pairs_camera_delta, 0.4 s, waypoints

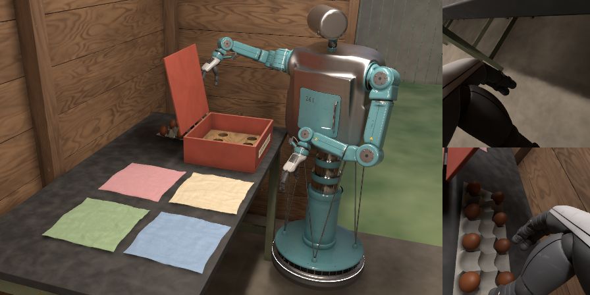R -63 -321 2313, -1 92 39, -84 20 -50, 68, tips 15 5 125, 21 88 126, 4 88 125. L 302 157 1996, 5 89 46, 67 -37 64, 96, tips 15 12 123, 21 -106 124, 4 -106 125. Base. Camera 1618, 1 -92 -39

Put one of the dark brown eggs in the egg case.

R: position x=-2 y=+11 z=+4 rotation rx=+0.1 ry=-3.5 rz=-1.5 grip=-4 thumb thumb_x=+0 thumb_y=+6 thumb_z=+0 index index_x=+0 index_y=-2 index_z=+0 middle middle_x=+0 middle_y=-2 middle_z=+0 | L: position x=+0 y=+1 z=+0 rotation rx=+0.1 ry=+0.2 rz=-0.4 | base forward=+0 left=+0 turn_left=+0.0
